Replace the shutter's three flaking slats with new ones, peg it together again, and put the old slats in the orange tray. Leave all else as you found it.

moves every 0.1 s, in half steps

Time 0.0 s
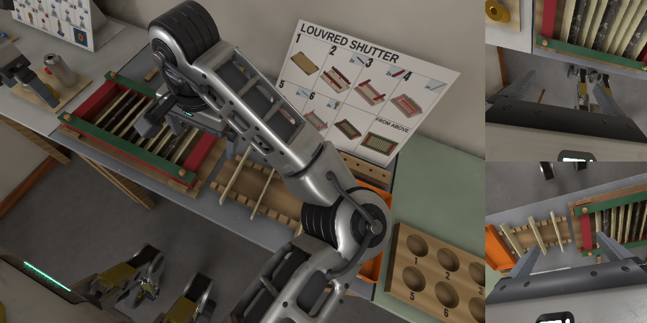C563 R488594308500600500410500543110e539569266 L395596336500600500590500457110e335544296

hold
B505500505
B518500518
B532501531
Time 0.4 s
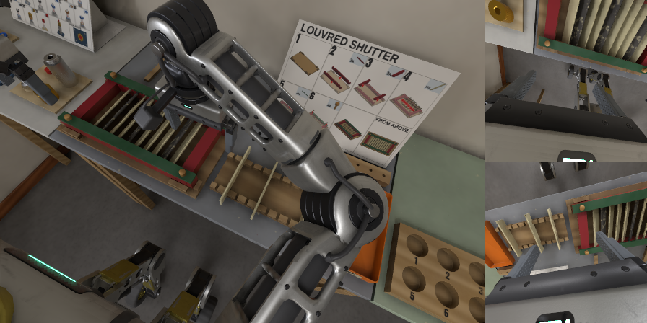C563 R487594314500600500408500539110e539569271 L393595338500600500592500460110e335544296

B537501535
L499502503 B530501528
B515500514
hold
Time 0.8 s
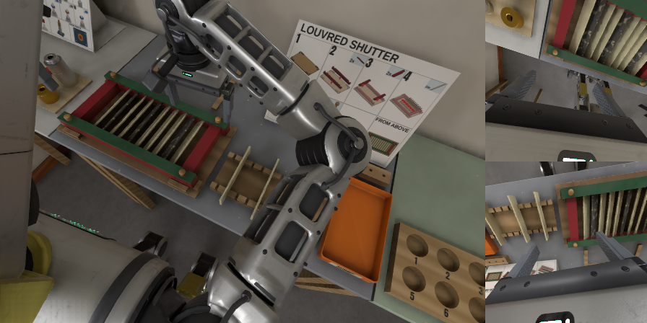C563 R485595328500600500406500533110e540569291 L390596346500600500594500467110e334544300

hold
hold
hold
L501500502
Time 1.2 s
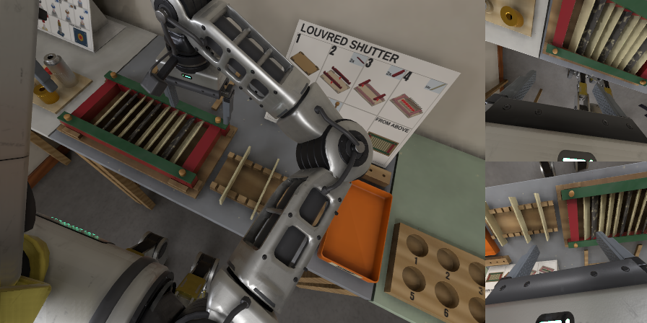C563 R485594327500600500406500533110e540569290 L390596345500600500594500466110e334544299

hold
hold
hold
R501504502500504500500 L489506496
R501508506500510500500e503490496 L478514491500498500500
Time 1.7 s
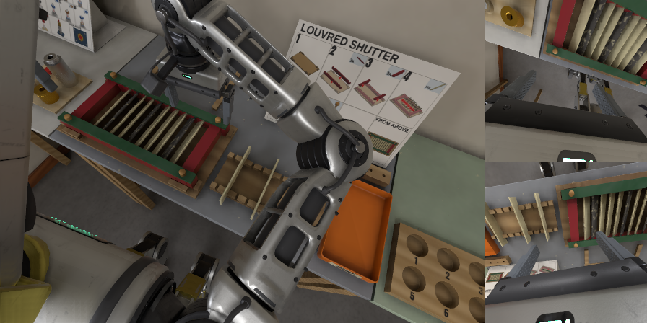C563 R485595327500600500406500534110e540569290 L389596345500600500594500467110e334545299

R501514511500518500500e505482493 L459528484
R502518513500522500500e504484494 L447536482500498500500
R503512510500516500500e502490495 L464524486e472554484
L488508495e494502487
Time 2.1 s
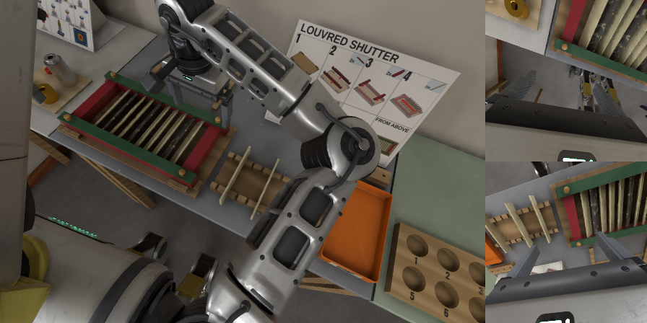C563 R485598330500600500411500546110e541566289 L380602342501600500595499468110e326558295

R503500501500500500460 L499500498501500502460e505472487
R502506504500506500460 L484510494500498500460e494492478
R500512509500516500460e501492497 L463526487500496500460e482520469
R500516513500522500460e502486495 L452536483500496500460e479520457
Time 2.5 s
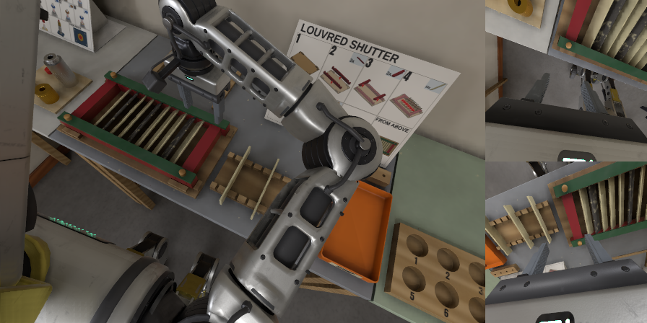C563 R486599331500600500414500552069e541565289 L376605340500600500595500469062e324558291

R503520514500526500467e502486495 L457542485500496500460
R504526518500530500500e500486496 L466552490498496501468
R506528522500534500500e497492499 L487554502498496501500
R504528522500536500500e495502504 L522548518501496502500
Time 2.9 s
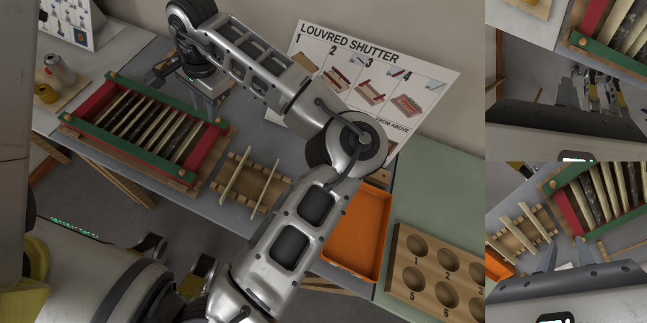C563 R487605335500600499428500570036e540562288 L369615339500600500596500472000e322558284

R503524521502532499500 L544536526501496502500
R503518514502522499500 L543522524500496500500e505622571
R502514508500516500500 L536512520e522650572
R502512508500514500500 L536510520500498500500e540642568
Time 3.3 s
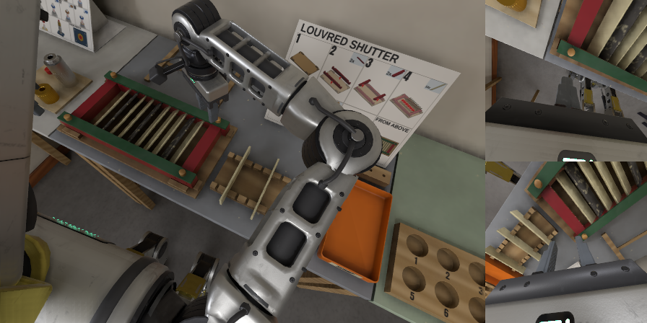C563 R487609338500600500443500582036e539564289 L378621344500600500597500475000e324583299

R503514510501516502500 L542508522500498500500e548600561
R503518514501522502500 L559514529e557564566
R504524518500530500500 L580516541500498500500e569536578
R504528522500534500500 L592518547e573522576
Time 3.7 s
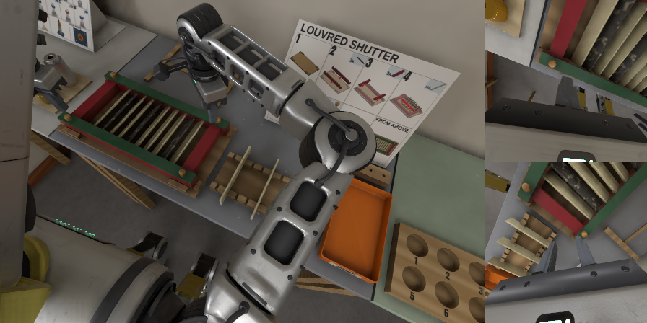C563 R488613341500600500458500591036e539566290 L391624351500600500597500476000e337599314

R504530522500536500500 L592518547500498500500e575516568
R503528521500536500500 L592518547502496499500e581516561
R503528521500536500500 L592520547502496499500e584514553
R506528522500536500500 L592520547
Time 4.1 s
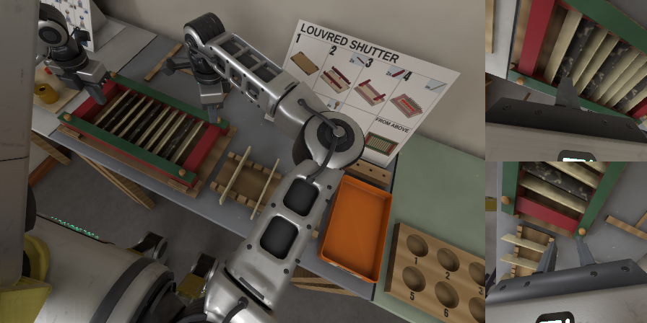C563 R489619346500600500485500599036e537568292 L412628361499600500598500478000e355603328

R506528522502536499500 L592520547502498499500
R503528521502534499500 L592520547502496499500
R503528521500534500500 L592520547
R504530522500536500500 L584520544499498498500e577482525
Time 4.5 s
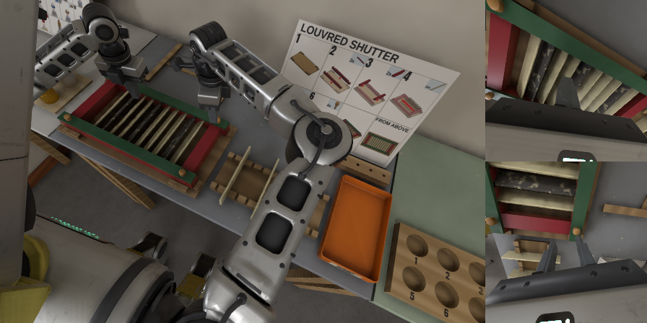C563 R490626351500600500512500599036e534571294 L432632371499600500598501480000e376603336

R504530522500536500500 L575518539499498498500e561470519
R502526519500532500500 L554514529501498497500e545472514
R503522516500528500500 L534510519e526482507
R504516513502522499500 L516504510
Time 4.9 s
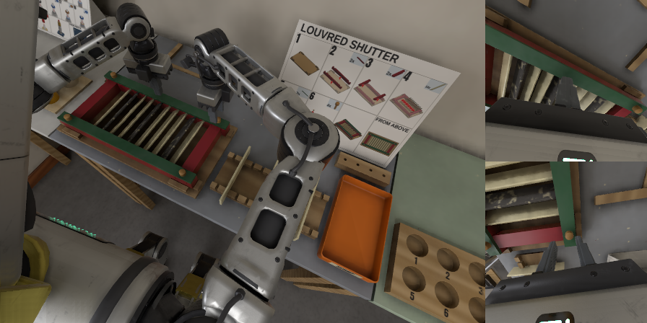C563 R491632355500600499537501593036e532574296 L445635378499600500598501481000e387597340

R502510508502514499500 L506502504
R500506504500506500500
hold
R500500500
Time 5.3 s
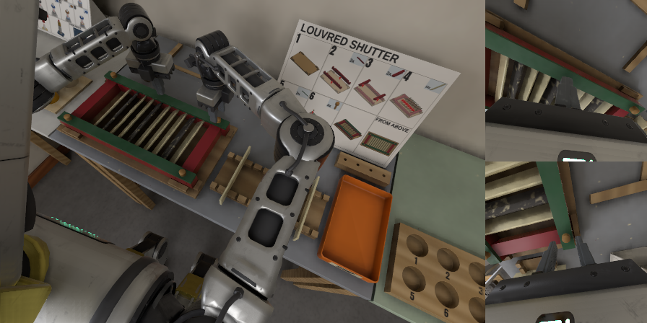C563 R491633357500600500543500590036e531575296 L446635378500600500598500481000e387597340

hold
hold
hold
R500510500 L498510501500498500500
R500518500 L498522501
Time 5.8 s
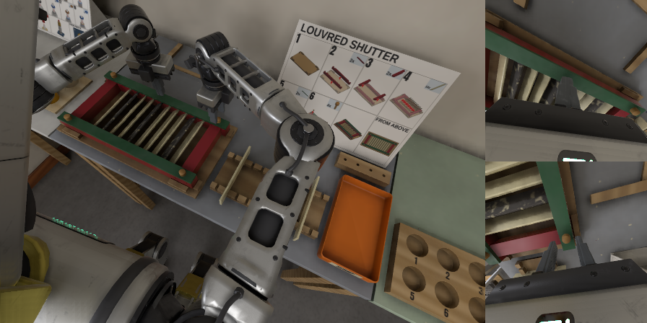C563 R491635356500600500543500590036e531575296 L446636378500600500598500482000e387598340

R500522500 L498528501
R500522500 L500526500
R500518500 L500522500
R500514500501500502500 L500518500
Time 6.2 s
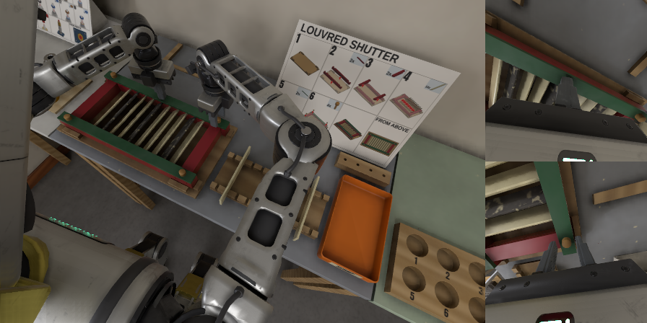C563 R491639356500600500543500590036e531578297 L446640378500600500598500482000e387600339

L500520500
R501504502500500500500
hold
R499500503500500500464
hold
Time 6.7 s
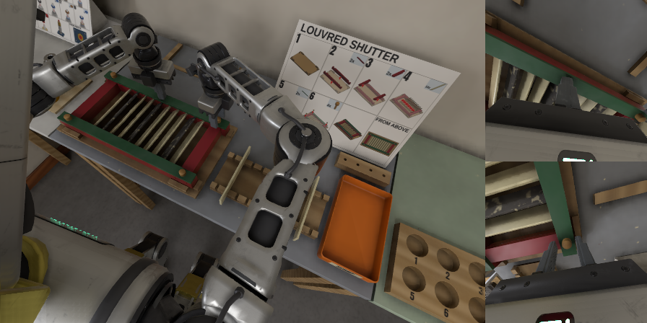C563 R491639356500600500543500590024e531578296 L446640378500600500598500482000e387600339

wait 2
R500498500
R500490500
R500482500
R500474500
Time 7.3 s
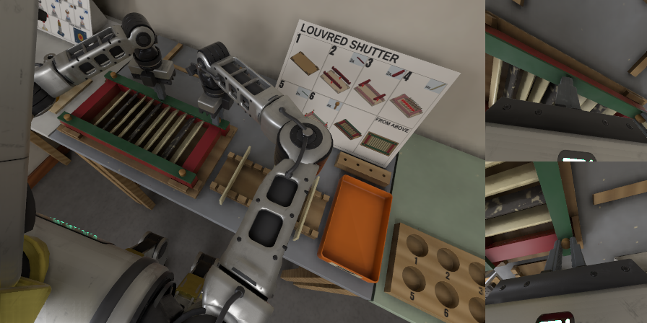C563 R491639356500600501543499590016e531578296 L446640378500600500598500482000e387600339

R500470500
R501470502
R501468502
hold
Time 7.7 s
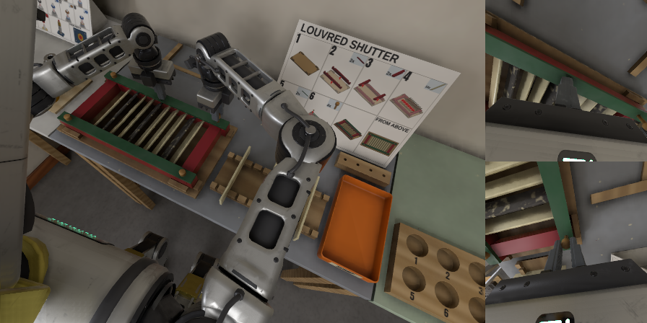C563 R491633356500600501543500590016e531575296 L446640378500600500598500482000e387600339

hold
hold
L500508500
R500502504 L500492500
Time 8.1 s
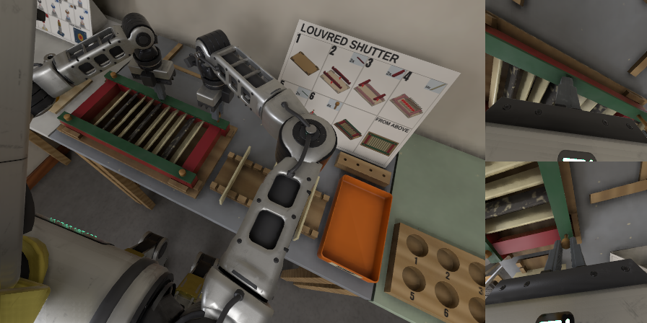C563 R491632356500600500543500590016e531575296 L446640378500600500598500482000e387600339

R503500512 L496470493e491482504
R509498518 L490452480e477464507
R512504525 L478466455e452466501
R512510530 L469490431e434484492
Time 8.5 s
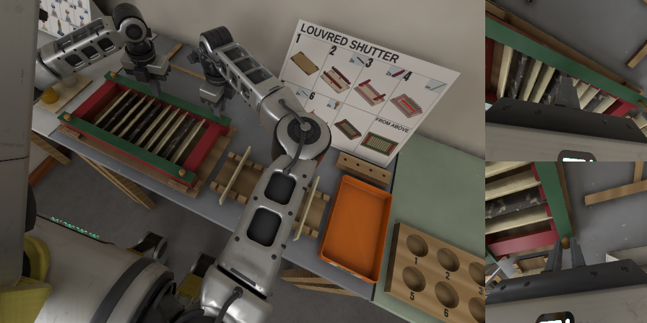C563 R493633360500600500543500590016e529575297 L443633373500600500598500482000e381594340

R510518529 L460502413500500500500e424488486
R509522527 L455506404e423496479
R510522526 L454506400e430502476
R508520525 L454508400
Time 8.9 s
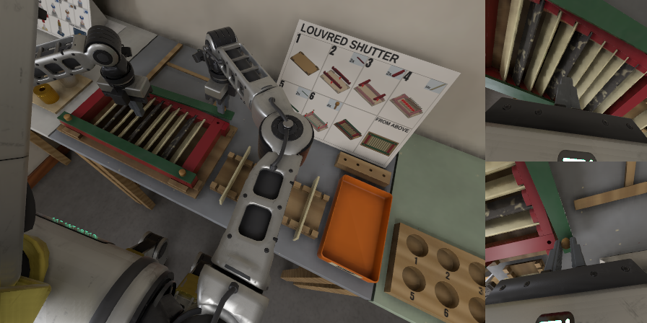C563 R495637366499600500543500590016e524578300 L434634353500600501598500482000e365593336

R509518522 L456506406
R507514519500500500515 L460504417
R503508510500500500514 L471504441
R501500502 L484502463
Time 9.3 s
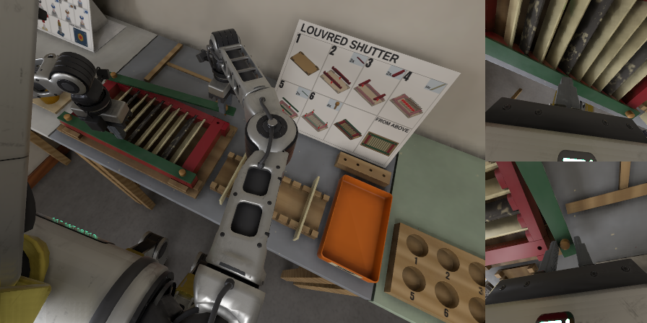C563 R496640370499600500543500590030e519580302 L425635335500600501598500482000e354594330

R500486500 L494502483
R499472498
R494464487500506500500
R488462470500512500506 L500500500
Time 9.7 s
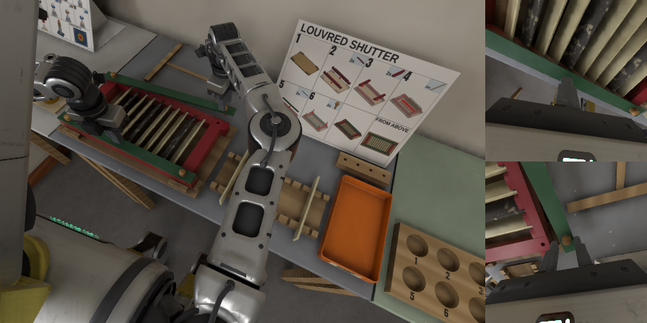C563 R496635369500600500544500590030e521577301 L424635333500600500598500482000e354594330

R476476445500522500500
R464494422500530500500
R459502407500534500500
R456504401498538501500
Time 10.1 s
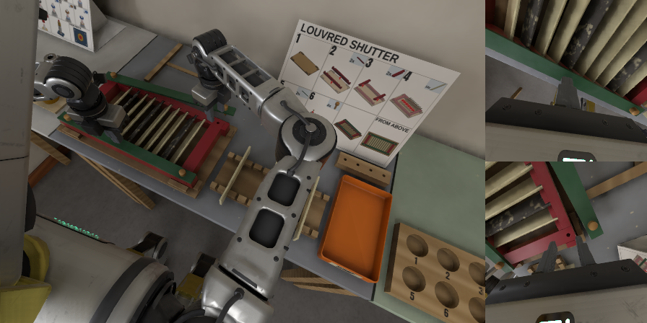C563 R489632353500600501562499579036e533574295 L424635333500600500598500482000e354594330

R455504399498540501500
R454504400498538501500e528486480
R454504400498538501500
R454504400498538501500
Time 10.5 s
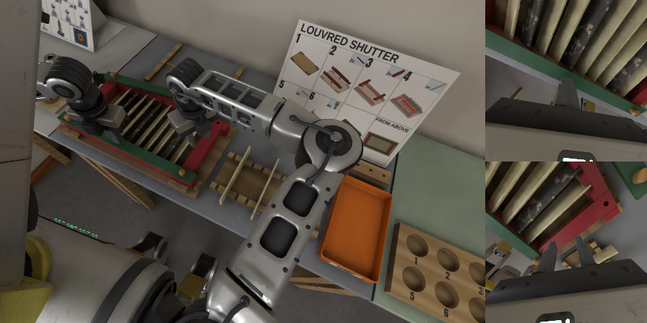C563 R479633331500600501582500557036e539572291 L424635333500600500598500482000e354595330

R457504407498536501500
R462504418498532501500
R473502440498524501500
R482502464498514501500
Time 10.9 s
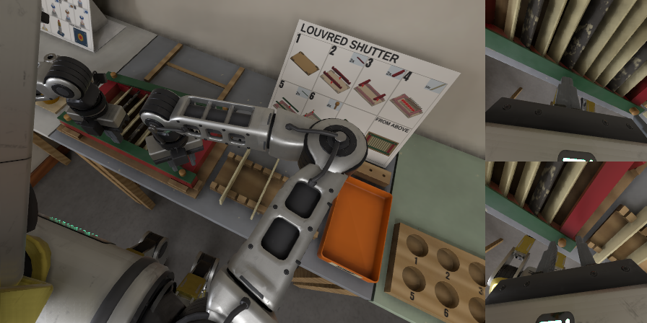C563 R471633313500600501593500536036e539570291 L424635333500600500598500482000e354595330

R490502485500506500500
R497500495
hold
R500500500
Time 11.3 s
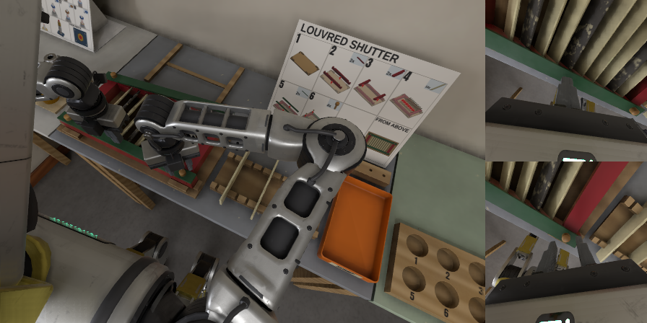C563 R470633311500600501594500534036e539570291 L424635333500600500598500482000e354595330

L500502500
R498510501498500501500 L500510500
R498518501 L500520500
R499522503 L498524501
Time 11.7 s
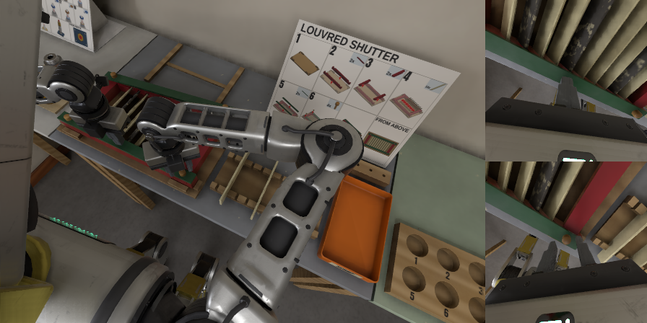C563 R470636311499600500594500534036e539571291 L424638333500600500598500482000e353596330

R501522502499500498500 L497524499
R500518500 L500522500
R500514500 L500518500
L500520500
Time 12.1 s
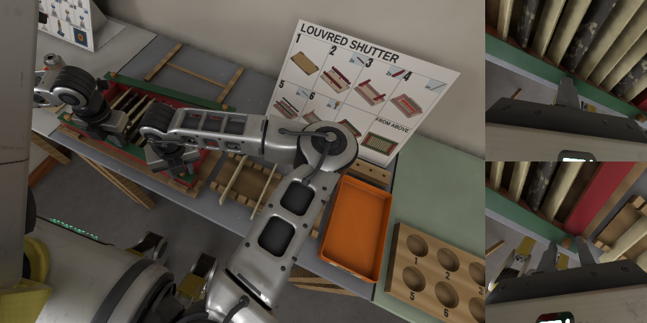C563 R470639311500600500594500534036e538573292 L424640333500600501598500482000e353597329

hold
hold
R499500503498500501464
hold
R501500502500500500500
